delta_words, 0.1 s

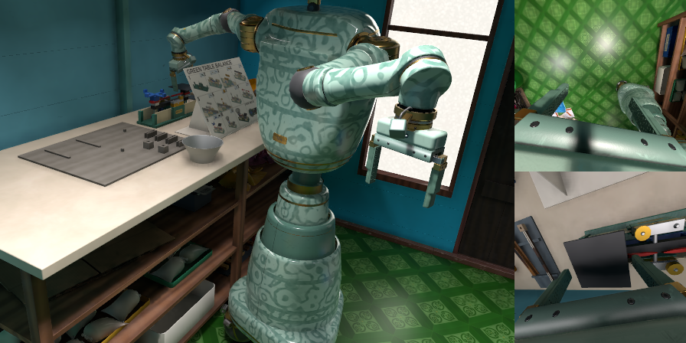R -303 465 2051, 10 97 21, -46 23 -86, 110. L 284 334 750, 0 100 0, -67 0 74, 110. Base. Camera 603, 3 39 92, 100 -7 0

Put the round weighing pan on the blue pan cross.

R left 1 up 11 near 5 tipnear 2 tipleft 1 L right 0 B500500500
